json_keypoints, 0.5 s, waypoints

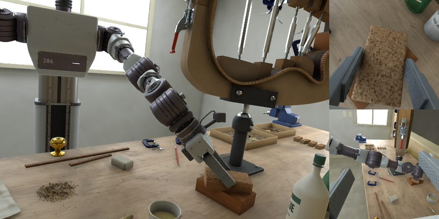R 435 -188 477, 6 100 -7, 94 -3 34, 104. L 791 338 60, 39 62 -68, 85 -53 0, 63. Camera 1219 -80 326, -87 45 -20, 43 89 12
{"right": {"points": [428.0, -307.4, 485.8, 376.6, -186.1, 456.3, 493.1, -189.8, 498.7]}, "left": {"points": [745.0, 263.2, 141.3, 826.4, 316.4, 59.8, 756.1, 359.9, 59.8]}}

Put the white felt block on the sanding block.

{"right": {"points": [428.3, -306.6, 485.8, 376.9, -185.3, 456.2, 493.4, -189.0, 498.6]}, "left": {"points": [744.9, 263.8, 141.6, 837.0, 310.5, 60.1, 745.4, 367.2, 60.2]}}
